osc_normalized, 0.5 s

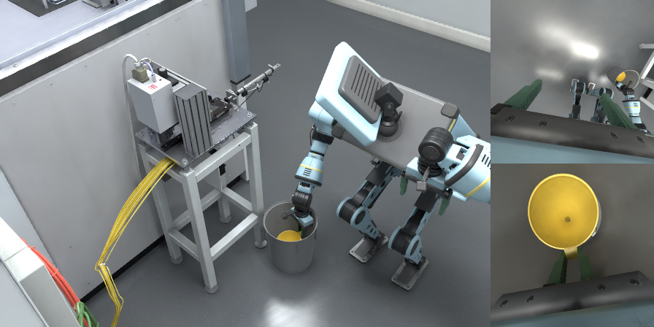R 224 -342 148, 6 3 -100, -27 -96 -4, 21. L 391 232 901, 0 0 -100, 0 -100 0, 110. Camera 1387 599 1986, -49 -54 -68, -69 72 -8

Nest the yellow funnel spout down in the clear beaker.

[0.000, 0.000, 0.000, 0.000, 0.000, 0.000, 0.34, 0.000, 0.000, 0.000, 0.000, 0.000, 0.000, -1.00]
